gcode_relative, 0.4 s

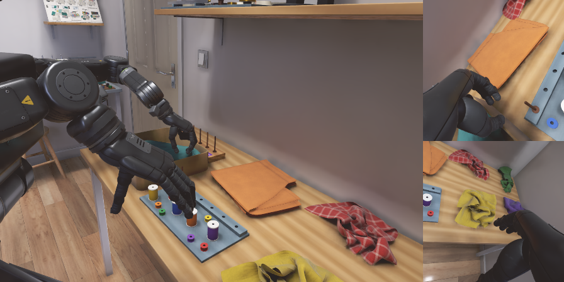R 421 -327 271, 0 0 -100, 100 0 0, 96, tips 15 -12 123, 21 106 124, 4 106 125, -13 107 122, -28 104 102. L 493 194 138, 0 0 -100, -100 1 0, 23, tips 15 -28 125, 24 -66 125, 6 -66 125, -10 -40 66, -21 -39 59. Base. Camera 456 -741 559, 14 91 -38, 99 -14 3

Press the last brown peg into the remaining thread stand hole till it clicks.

T1 G91 G1 X0.1 Y-0.6 Z-0.2
T2 G91 G1 X-3.5 Y-35.9 Z-16.7 A0.0 B0.0 C0.0 S23.5
